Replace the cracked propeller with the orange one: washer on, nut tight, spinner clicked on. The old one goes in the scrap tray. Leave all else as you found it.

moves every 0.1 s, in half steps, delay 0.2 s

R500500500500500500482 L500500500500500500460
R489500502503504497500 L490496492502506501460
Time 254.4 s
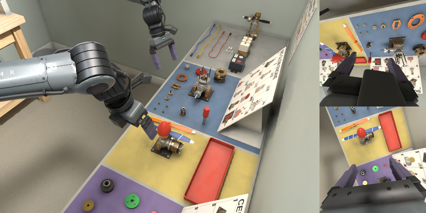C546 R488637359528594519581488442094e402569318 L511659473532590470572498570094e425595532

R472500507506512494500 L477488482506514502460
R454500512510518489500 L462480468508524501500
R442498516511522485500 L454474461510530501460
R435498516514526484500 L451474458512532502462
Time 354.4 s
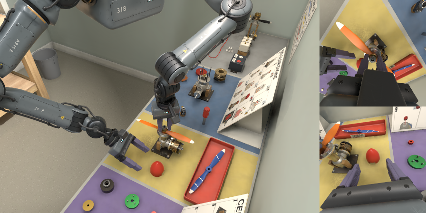C546 R489700372577559477471500404076e384607367 L508682397500600500593500536026e561584437

L499502502500400500500e500500500
L500500500500402500500e499496497
L500500500500400500500e500500500
L500498500500400500500e497496497
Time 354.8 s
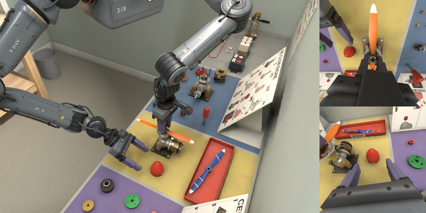C546 R489700372577559477471500404076e384607367 L507682397500600500543500590026e561584438

L500500500500400500500e498502499
L500500500500400500500e500500500
L500500500500424500500
L500500500500464500500
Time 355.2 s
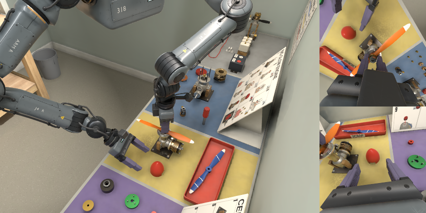C546 R489700372577559477471500404076e384607367 L507682397500600500468500595026e561584438

hold
hold
L500500500500500500474
hold
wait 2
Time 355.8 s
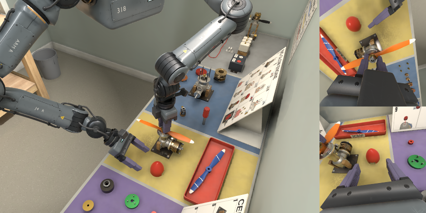C546 R489700372577559477471500404076e384607367 L507682397500600500453500588026e561585438

hold
hold
L500500500500524500500e497488495
L501500498500564500500
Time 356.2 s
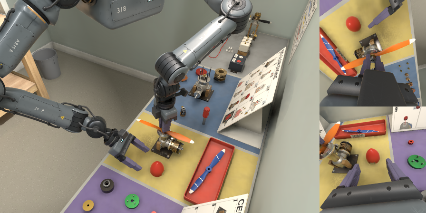C546 R489700372577559477471500404076e384607367 L507682398500600500453500588016e561585438

L501500498500590500500
L501500498500598500500e490464486
L501500498500600500500
L501500498500600500500
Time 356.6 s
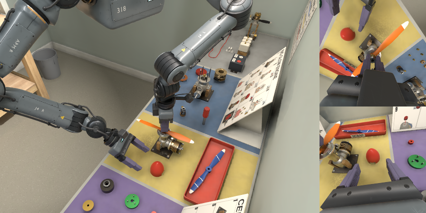C546 R489700372577559477471500404076e384607367 L507682398500600500511500599016e560579436

L501500498500600500500
L501500498500600500500e492486493
L501500498500600500500e495496496
L501500498500600500500e500496500
